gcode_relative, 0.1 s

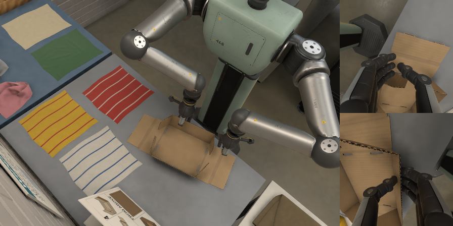R 329 -39 44, 20 5 -98, -95 -21 -21, 0, tips 0 -5 143, 23 10 146, 0 10 145, -23 10 145. L 322 189 72, 0 1 -100, 92 38 0, 3, tips 0 11 145, 23 -10 147, 0 -10 147, -23 -9 146. Base. Camera 917 223 1202, -44 -25 -86, -61 78 8

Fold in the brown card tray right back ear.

T2 G91 G1 X-0.1 Y4.7 Z1.7 A0.0 B0.0 C2.5 S3.3
